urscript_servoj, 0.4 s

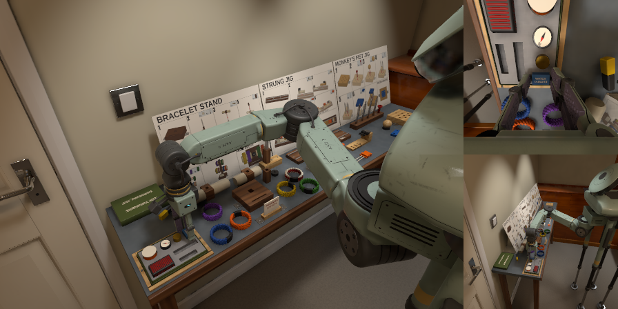R joints 40 102 -88 111 -78 87 -6, 666 130 856, -1 0 -100, 97 -23 -1, 38. Torso joints 617. Base. Camera 162 450 1474, 58 -61 -54, -74 -66 -5
servoj([0.7002, 1.7782, -1.5393, 1.9420, -1.3603, 1.5249, -0.1027])
rq_move(174)
set_torso([0.617])
set_base([0.000, 0.000, 0.0000])

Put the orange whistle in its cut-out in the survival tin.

servoj([0.7786, 1.8468, -1.4238, 2.0102, -1.3491, 1.5226, -0.0873])
rq_move(215)
